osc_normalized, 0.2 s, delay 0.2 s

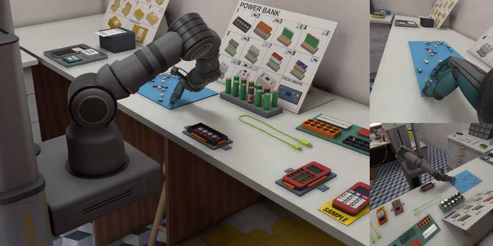R 464 242 14, -43 38 -82, 67 74 -1, 7, tips 15 25 91, 15 53 92, 5 36 61. Base. Camera -417 -909 640, 57 70 -44, 77 -63 0

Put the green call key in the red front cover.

[-0.023, 0.047, 0.021, -0.033, -0.027, -0.337, 0.82, 0.000, 0.000, 0.000, 0.000, 0.000, 0.000, 0.000, 0.000, 0.000, 0.000, 0.000, 0.000]
